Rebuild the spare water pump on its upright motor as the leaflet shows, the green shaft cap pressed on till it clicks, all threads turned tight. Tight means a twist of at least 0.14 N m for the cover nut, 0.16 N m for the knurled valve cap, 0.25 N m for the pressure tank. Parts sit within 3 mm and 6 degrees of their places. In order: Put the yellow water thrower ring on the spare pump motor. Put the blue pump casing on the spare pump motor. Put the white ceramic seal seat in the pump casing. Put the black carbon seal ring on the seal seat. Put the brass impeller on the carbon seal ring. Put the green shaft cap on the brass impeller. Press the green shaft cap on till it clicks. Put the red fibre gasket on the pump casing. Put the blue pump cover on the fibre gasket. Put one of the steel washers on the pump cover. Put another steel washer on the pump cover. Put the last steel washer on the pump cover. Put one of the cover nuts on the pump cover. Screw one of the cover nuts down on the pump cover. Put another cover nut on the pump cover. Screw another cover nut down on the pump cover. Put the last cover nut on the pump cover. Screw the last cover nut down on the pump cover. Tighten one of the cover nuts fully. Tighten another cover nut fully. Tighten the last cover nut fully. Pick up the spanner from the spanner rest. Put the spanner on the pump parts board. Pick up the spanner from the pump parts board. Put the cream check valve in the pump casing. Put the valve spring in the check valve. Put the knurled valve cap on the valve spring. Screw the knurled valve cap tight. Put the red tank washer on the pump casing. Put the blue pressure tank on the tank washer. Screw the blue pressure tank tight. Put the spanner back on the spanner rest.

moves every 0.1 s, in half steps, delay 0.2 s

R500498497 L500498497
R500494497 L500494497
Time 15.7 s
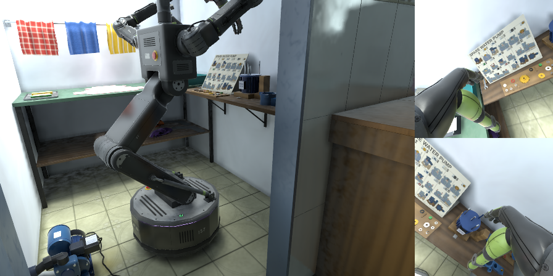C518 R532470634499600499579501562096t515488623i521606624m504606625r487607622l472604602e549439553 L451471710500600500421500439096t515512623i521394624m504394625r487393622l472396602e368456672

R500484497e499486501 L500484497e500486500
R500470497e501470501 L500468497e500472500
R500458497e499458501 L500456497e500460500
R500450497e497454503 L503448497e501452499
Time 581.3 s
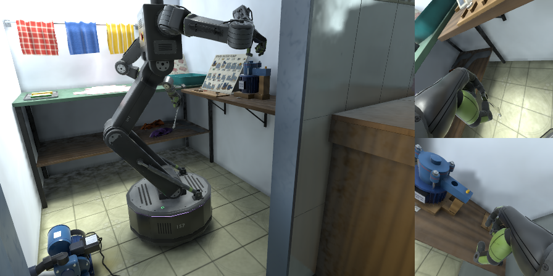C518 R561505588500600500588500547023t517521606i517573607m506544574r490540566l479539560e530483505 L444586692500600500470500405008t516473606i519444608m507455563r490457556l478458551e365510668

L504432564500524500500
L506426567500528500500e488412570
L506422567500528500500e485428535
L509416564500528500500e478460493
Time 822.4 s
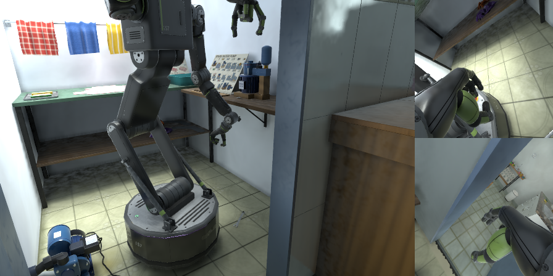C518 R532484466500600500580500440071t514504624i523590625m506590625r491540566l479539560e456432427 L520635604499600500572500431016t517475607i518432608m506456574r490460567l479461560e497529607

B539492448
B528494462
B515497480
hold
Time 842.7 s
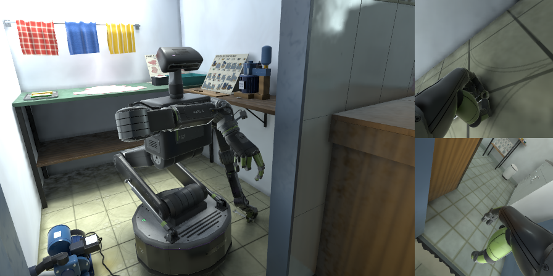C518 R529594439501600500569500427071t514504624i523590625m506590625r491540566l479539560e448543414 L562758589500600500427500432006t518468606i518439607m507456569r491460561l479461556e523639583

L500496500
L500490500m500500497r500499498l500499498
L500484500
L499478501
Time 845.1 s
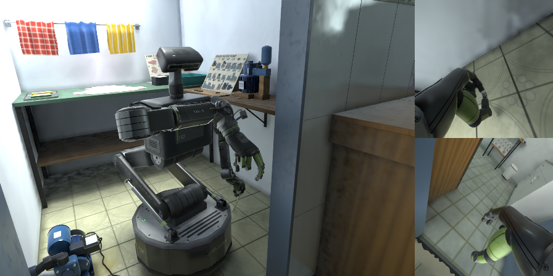C518 R529594439500600500569499428071t514504624i523590625m506590625r491540566l479539560e448543414 L543720610500600500427500431006t518468606i518439608m507455563r490458556l478458551e518606629

L477492523e491488508
L481494517
L488492511
L496486504
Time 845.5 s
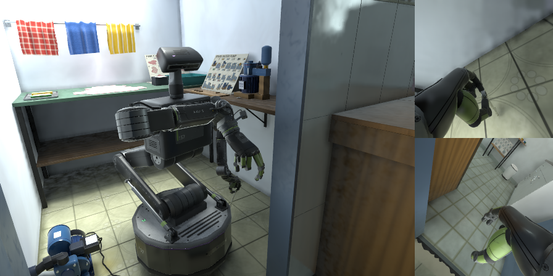C518 R529594439501600500569499428071t514504624i523590625m506590625r491540566l479539560e448543414 L537719616500600500427500431006t518468606i518439608m507455563r490458556l478458551e516603631

L503480500
L501478499
L499476499
L499476499
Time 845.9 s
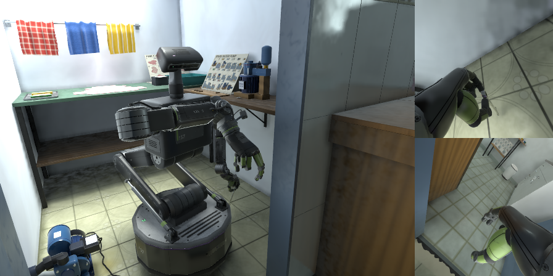C518 R529594439500600500569499427071t514504624i523590625m506590625r491540566l479539560e448543414 L536716617500600500427500431006t518468606i518439608m507455563r490458556l478458551e517600633

hold
L500494500
Lt499498499i501507497r500499500
hold
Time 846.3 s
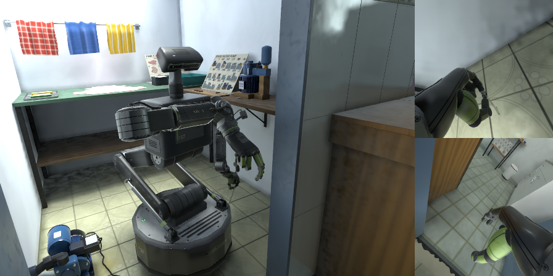C518 R529594439500600500569499427071t514504624i523590625m506590625r491540566l479539560e448543414 L536712617500600500427500431006t518468606i518439608m507455563r490458556l478458551e518598634

hold
R501496499 L500498500
R501492499e500492500 Le502498496
R500486497e500486500 Le497498494
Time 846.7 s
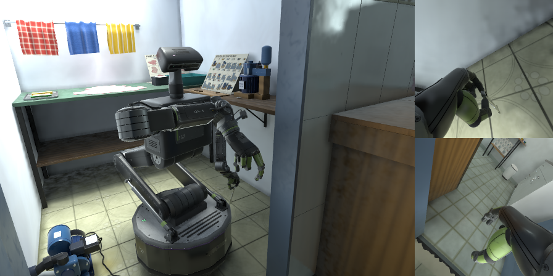C518 R529594439500600500569500427071t514504624i523590625m506590625r491540566l479539560e448542414 L536712617500600500427500431006t517468607i518440608m507455563r490457556l478458551e518598634

R499480499e500480500 Le493496493
R499476499e500476500 L500500500e492496491
R501472499e500470500 Le491496487
R500468497e500468500 Le488494487
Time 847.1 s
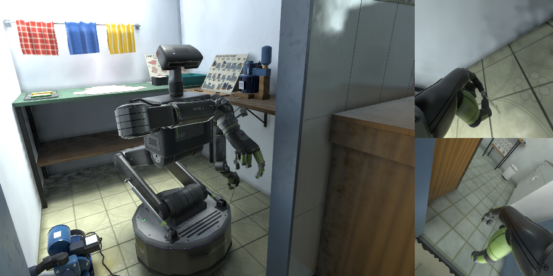C518 R529590439500600500569499428071t514504624i523590625m506590625r491540566l479539560e448538414 L536712617500600500427500431006t517468607i518440608m507455563r490457556l478458551e517597632

R500464497e500464500 L500498500e488492484
R499460499e500460500 Le488492481
R501458499e500458500 Le487490479
R501458499e500458500 Le488492478
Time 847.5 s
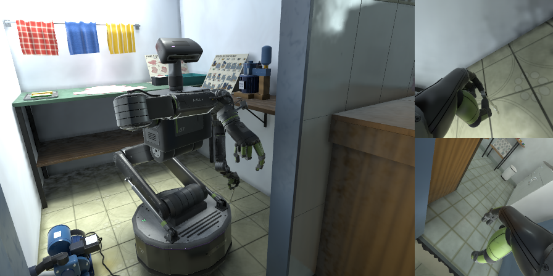C518 R529583439500600500569499427071t514504624i523590625m506590625r491540566l479539560e448531414 L536713617500600500427500431006t517468607i518440608m507455563r490457556l478458551e514596629

R500456497e500458500 Le490492477
R499456499e500458500 L500496500e491490475
R499458499e500458500 Le492490473
R500460497e500458500 Le492490470
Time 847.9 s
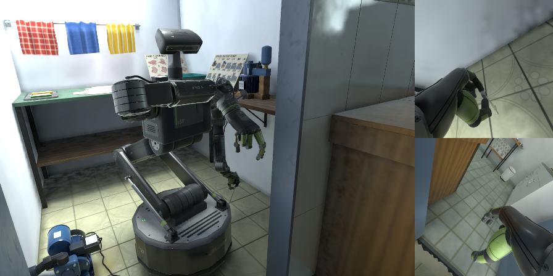C518 R529574439501600500569499428071t514504624i523590625m506590625r491540566l479539560e448522414 L536713617500600500427500431006t517468607i518440608m507455563r490457556l478458551e512594624

R500462497e500460500 Le492492467
R500466497e500462500 L500496500e493492468
R499470499e500468500 L500496500e496492471
R500474497e500474500 Le497494476
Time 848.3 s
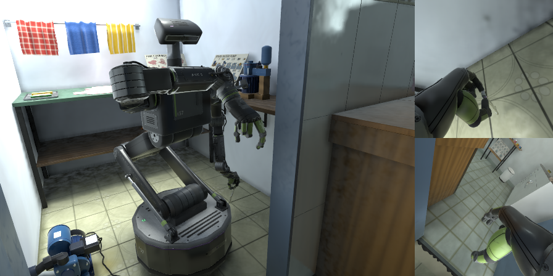C518 R529565439500600500569499428071t514504624i523590625m506590625r491540566l479539560e448513414 L536713617500600500427500431006t517468607i518440608m507455563r490457556l478458551e510592617

R500478497e500478500 L501496499e497496481
R500484497e500484500 Le498496486
R501488499
hold
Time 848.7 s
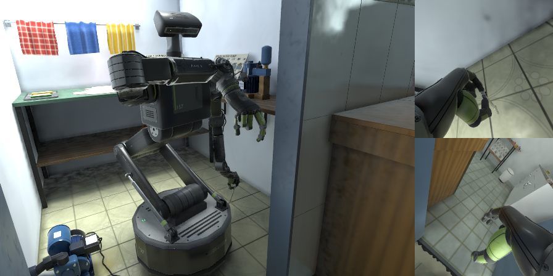C518 R529560439500600500569499427071t514504624i523590625m506590625r491540566l479539560e448508414 L536713617500600500427500431006t517468607i518440608m507455563r490457556l478458551e510591612

hold
hold
hold
R499496499e500494500 L500492500e500494500
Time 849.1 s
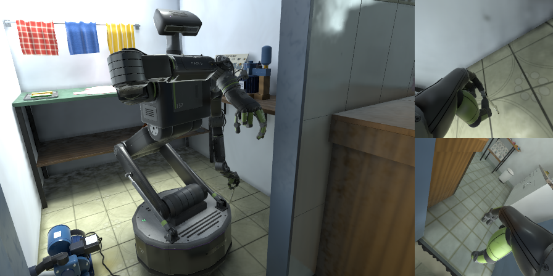C518 R529559439500600500569499428071t514504624i523590625m506590625r491540566l479539560e448508414 L536713617500600500427500431006t517468607i518440608m507455563r490457556l478458551e510591612

R499488499e500486500 L500484500e499486499
R500480497e500478500 L500476500e499478499
R500472497e500472500 L500470500e500472500
R500464497e500466500 L500462500e501464501
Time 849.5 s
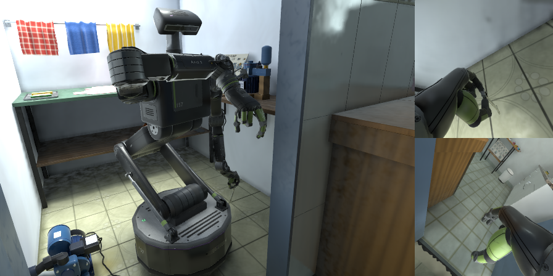C518 R529557439501600500569499427071t514504624i523590625m506590625r491540566l479539560e448505414 L536711617500600500427500431006t517468607i518440608m507455563r490457556l478458551e510589612

R500456497e500460500 L500454500e501456504
R500450497e500454500 L500448500e500450508
R500450497e499454501 L500448500e500450508
R500456497e500458500 L500452500e501456504
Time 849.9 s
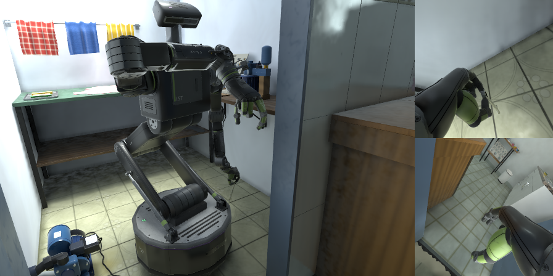C518 R529549439500600500569499428071t514504624i523590625m506590625r491540566l479539560e448497414 L536702617500600500427500431006t517468607i518440608m507455563r490457556l478458551e510580613

R499458499e500458500 L501454499e501456501
R499458499e500458500 L500456497e500458500
R500456497e500458500 L500456500e500458500
R500458497e500458500 L500456500e501458501
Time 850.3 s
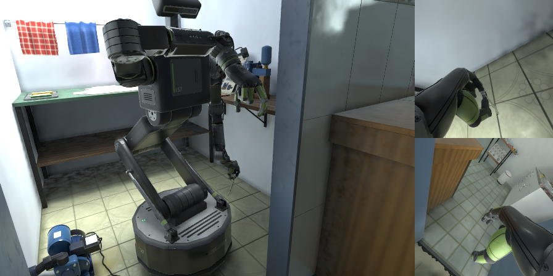C518 R529539439501600500569499428071t514504624i523590625m506590625r491540566l479539560e448487414 L536692617500600500427500431006t517468607i518440608m507455563r490457556l478458551e510570614

R500460497e500458500 L501456499e500458500
R500458500e500458500 L500456497e500458500
R500458500e500458500 L499456499e500458500
R499460499e500460500 L500458500e500460497
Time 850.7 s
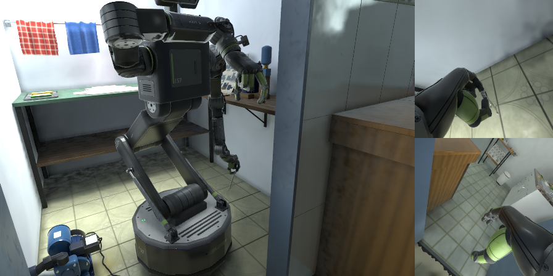C518 R529530439501600500569499427071t514504624i523590625m506590625r491540566l479539560e448478414 L536683617500600500427500431006t517468607i518440608m507455563r490457556l478458551e510561614

R500458497e500458500 L500456500e500458500
R500458497e500458500 L500456497e500458500
R500456497e500458500 L500454500e500456503
R499458499e500460500 L500456500e500458500
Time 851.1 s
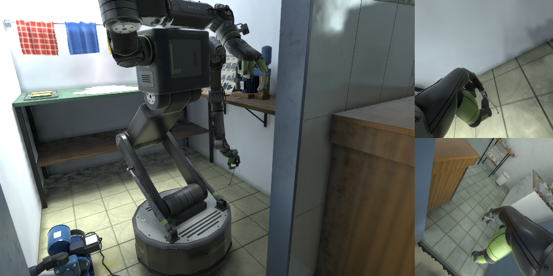C518 R529521439501600500569499427071t514504624i523590625m506590625r491540566l479539560e448469414 L536674617500600500427500431006t517468607i518440608m507455563r490457556l478458551e510552614

R499460499e500458500 L500458500e500460497
R500458497e500458500 L499456499e500458497
R500456497e500456500 L499454499e500456500
R500456497e500456500 L500454500e500456500
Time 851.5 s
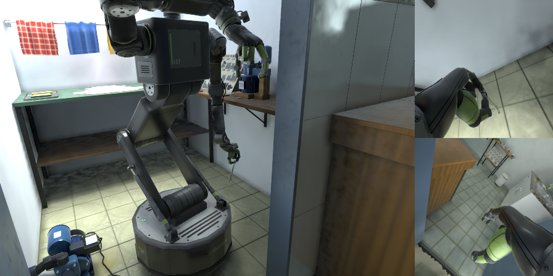C518 R529512439500600500569500428071t514504624i523590625m506590625r491540566l479539560e448460414 L536665617500600500427500431006t517468607i518440608m507455563r490457556l478458551e510543613

R499456499e500456500 L500456500e500458500
R499458499e500458500 L500456500e500458500
R499456499e500458500 L500454500e501456501
R499456499e500458500 L500454500e500456500
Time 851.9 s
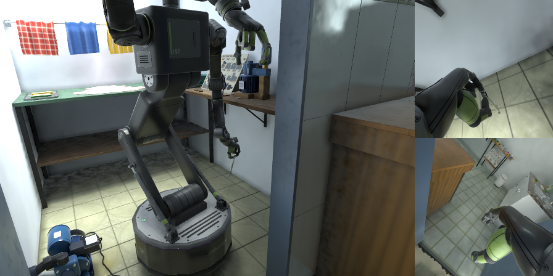C518 R529503439500600500569500428071t514504624i523590625m506590625r491540566l479539560e448451414 L536656617500600500427500431006t517468607i518440608m507455563r490457556l478458551e510534613

R499456499e500456500 L500454497e500456500
R499456499e500456500 L500456497e500458500
R499456499e500458500 L500456500e500458500
R499460499e500460500 L500458500e499460499
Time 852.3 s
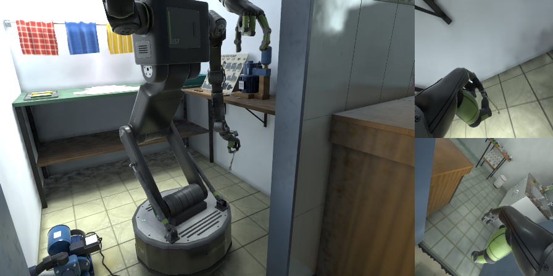C518 R529493439500600500569500427071t514504624i523590625m506590625r491540566l479539560e448442414 L536647617500600500427500431006t517468607i518440608m507455563r490457556l478458551e510524614

R499464499e501462499 L499462499e500464494
R499472499e501466499 L499470499e499470487
R499480499e501474499 L499478501e499478490
R499488499 L500486500
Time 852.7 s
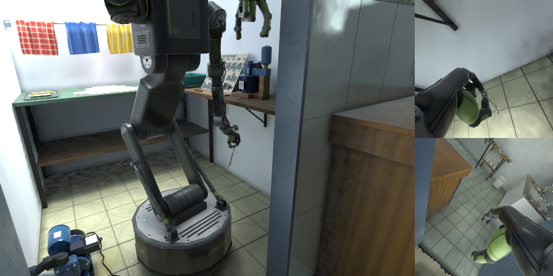C518 R529485439500600500569500427071t514504624i523590625m506590625r491540566l479539560e448434414 L536639617500600500427500431006t517468607i518440608m507455563r490457556l478458551e510517612

L499494499
hold
hold
hold
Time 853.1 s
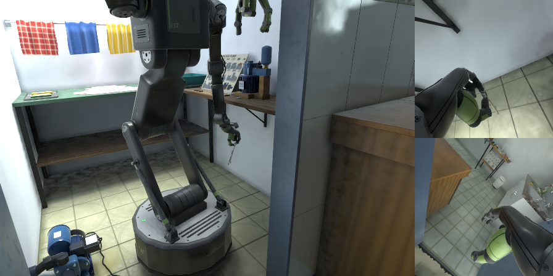C518 R529484439500600500569500428071t514504624i523590625m506590625r491540566l479539560e448432414 L536637617500600500427500431006t517468607i518440608m507455563r490457556l478458551e510515612

hold
B498500500
B493502502
B484504504
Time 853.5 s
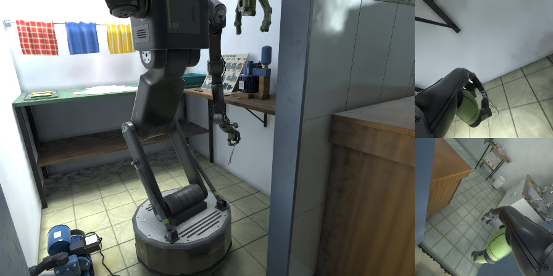C518 R529484439500600500569500428071t514504624i523590625m506590625r491540566l479539560e448432414 L536637617500600500427500431006t517468607i518440608m507455563r490457556l478458551e510515612

B475507506
B466509508
R495494507 B458511510
B451513511
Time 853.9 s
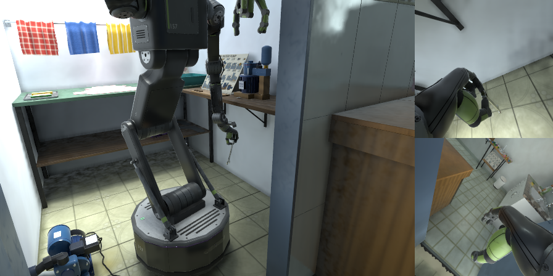C518 R526484446500600500570500428071t514504624i523590625m506590625r491540566l479539560e445432422 L531636625500600501428500430006t517468607i518440608m507455563r490457556l478458551e503515622

B446514512
B442515514
B438516515
B435517515
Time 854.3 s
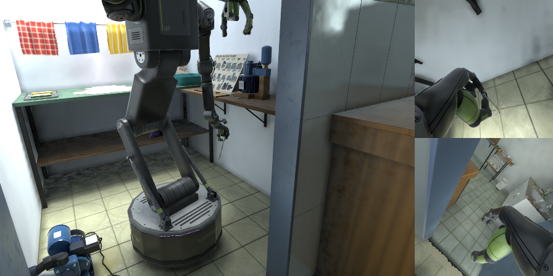C518 R518483469500600500572500431071t514504624i523590625m506590625r491540566l479539560e437432442 L517637647500600500431500428006t517468607i518440608m507455563r490457556l478458551e488515644

L500498500 B434517515
B434516515
B436516515
B439516515
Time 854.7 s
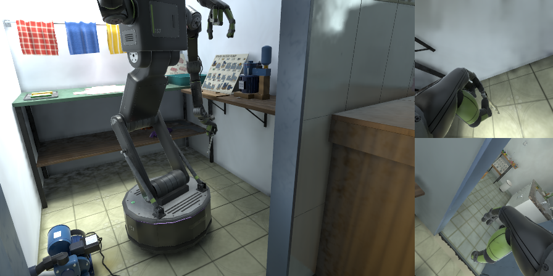C518 R507483496500600500575500434071t514504624i523590625m506590625r491540566l479539560e427432467 L498637674500600500434500425006t517468607i518440608m507455563r490457556l478458551e469515670

B443515514
B449513512
B455511510
B462510509
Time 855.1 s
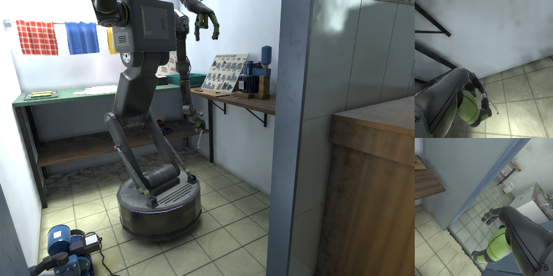C518 R495483522501600500578499438071t514504624i523590625m506590625r491540566l479539560e417432487 L478637699500600500437500422006t517468607i518440608m507455563r490457556l478458551e451515693

B470508507
B479506505
B488503503
hold
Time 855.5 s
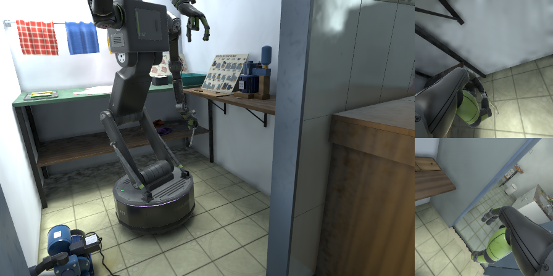C518 R487483536501600500580499439071t514504624i523590625m506590625r491540566l479539560e411432499 L466637713500600500439500421006t517468607i518440608m507455563r490457556l478458551e441515704

hold
hold
hold
hold
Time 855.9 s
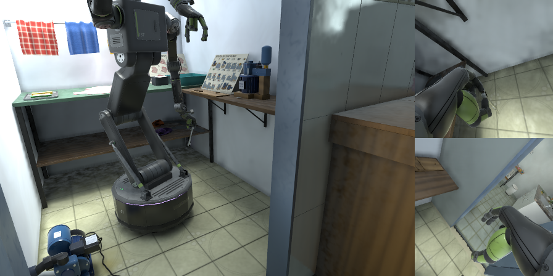C518 R487484537500600500580500440071t514504624i523590625m506590625r491540566l479539560e411432499 L465637714500600500439500420006t517468607i518440608m507455563r490457556l478458551e440515705

hold
hold
hold
hold
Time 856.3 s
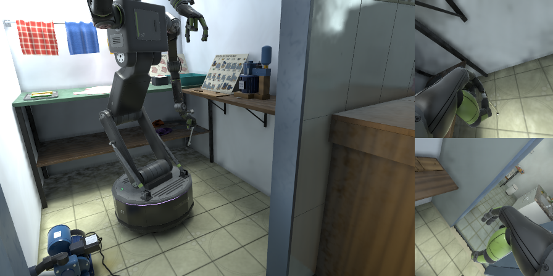C518 R487483538500600500580500440071t514504624i523590625m506590625r491540566l479539560e411432499 L465637715500600500440500420006t517468607i518440608m507455563r490457556l478458551e440515705

L505494479500502500500e492500500
L512490460500506500500e486500499
L520484439499510499500
L527482422497512497500
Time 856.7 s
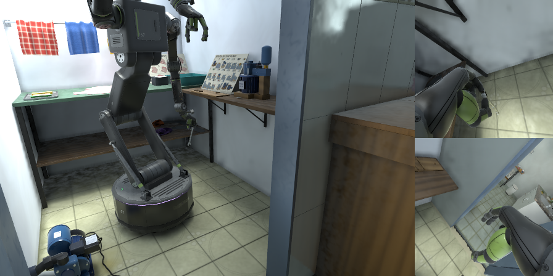C518 R487483538500600500580500440071t514504624i523590625m506590625r491540566l479539560e411432499 L466636712500600500439500421006t517468607i518440608m507455563r490457556l478458551e438515705

L530480411499512499500
L531480408499512499500
L531480408497514497500
L531480408497514497500e514512485
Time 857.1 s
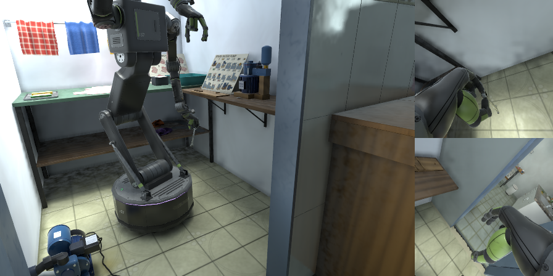C518 R487483538500600500580500440071t514504624i523590625m506590625r491540566l479539560e411432500 L472632695501600499432500427006t517468607i518440608m507455563r490457556l478458551e438516704

L531480408499512499500e518514481
L532480410499512499500
L529480410496514498500
L532480410496514498500
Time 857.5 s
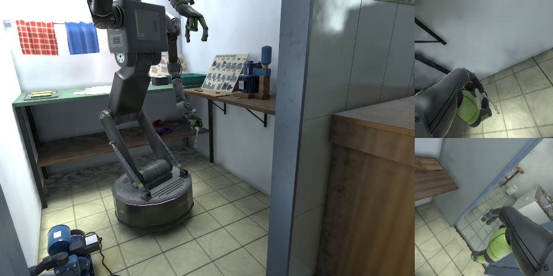C518 R487483538500600500580500440071t514504624i523590625m506590625r491540566l479539560e411432500 L479628675502600498425500433006t517468607i518440608m507455563r490457556l478458551e441519700

L531480408499514499500
L529480410499512499500
L529478410497512497500e520518463
L532478410496514498500e525516462
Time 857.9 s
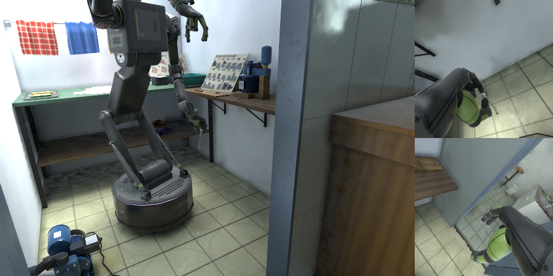C518 R487483538500600500580500440071t514504624i523590625m506590625r491540566l479539560e411432500 L485624656503600496419500442006t517468607i518440608m507455563r490457556l478458551e444524693

L532472413497514497500e523516463
L529466418497514497500
L524458430497520500500
L520452444496526501500
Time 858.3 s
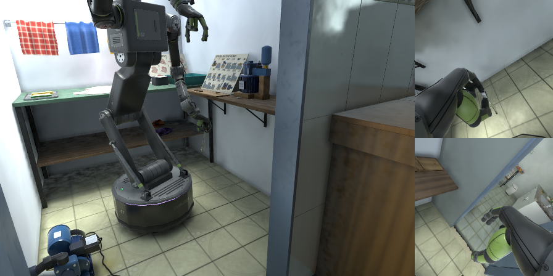C518 R487484537500600500580500440071t514504624i523590625m506590625r491540566l479539560e411432499 L492619637504600493414500450006t517468607i518440608m507455563r490457556l478458551e449527685

L519446456496532501500
L516440461496536501500
L515434468496538501500e540478536
L514430471496538501500e545474538
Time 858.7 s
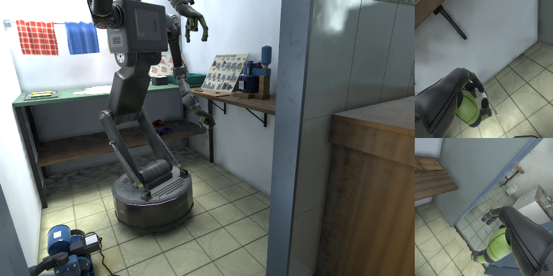C518 R487483537500600500580500440071t514504624i523590625m506590625r491540566l479539560e411432500 L497609625502599490405499468006t517468607i518440608m507455563r490457556l478458551e454525688

L514430471496538501500e548470535
L514430471496538501500e549470531
L514428471494536503500e552468528
L512428471494536503500e554466524
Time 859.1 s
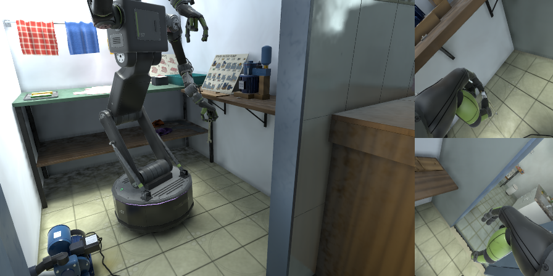C518 R487483537500600500580500440071t514504624i523590625m506590625r491540566l479539560e411432499 L500592617498599487400498500006t517468607i518440608m507455563r490457556l478458551e464519696

L514426471496538501500
L514428471496538501500
L514428471496538501500
L514428471494538503500
